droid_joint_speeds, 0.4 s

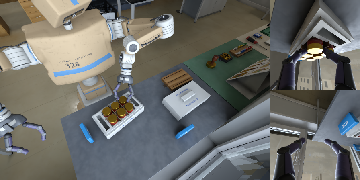R joints 133 64 -106 127 -73 0 49, 439 -327 174, 55 15 -82, -26 97 0, 55, tips 0 -36 146, 0 35 146. L joints 115 35 -105 138 -56 -24 59, 385 106 94, 47 -41 -78, 66 75 1, 40, tips 0 29 146, 0 -28 146. Torso joints 407. Base. Camera 750 -44 741, -49 31 -82, 51 86 2

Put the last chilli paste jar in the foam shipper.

[0.00, 0.00, 0.00, 0.00, 0.00, 0.00, 0.00, 0.56, 0.000, 0.000, 0.000, 0.000, 0.000, 0.000, 0.02, -0.01, 0.01, 0.00, -0.01, 0.02, 0.02, 0.62, 0.000, 0.048, 0.011, 0.000, -0.064, 0.016, 0.000, 0.000, 0.000, 0.000]
